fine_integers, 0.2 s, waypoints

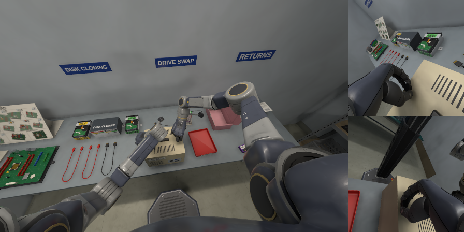R 450 -116 997, 1 0 -100, -87 49 0, 12, tips 14 33 124, 23 59 126, 7 61 125, -10 43 56, -22 42 51. L 454 105 995, 0 -1 -100, -45 -89 1, 12, tips 16 -34 124, 23 -61 125, 6 -60 124, -10 -43 56, -22 -42 51. Base. Head -10 52. Camera 109 -12 1676, 60 -11 -79, -17 -98 0
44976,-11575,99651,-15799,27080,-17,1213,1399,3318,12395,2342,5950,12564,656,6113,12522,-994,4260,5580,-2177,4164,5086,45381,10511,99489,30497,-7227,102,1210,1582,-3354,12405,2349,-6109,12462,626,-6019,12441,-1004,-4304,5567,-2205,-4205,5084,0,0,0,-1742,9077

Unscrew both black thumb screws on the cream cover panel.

45046,-11423,99668,-20101,24161,99,47,1499,3918,12295,2342,5650,12464,656,5813,12422,-1006,4288,5565,-2138,4164,5082,45316,10401,99474,31370,-1963,-44,12,1682,-3954,12205,2249,-5809,12362,626,-5819,12341,-1016,-4330,5557,-2168,-4205,5077,7,2,3,-1611,9004
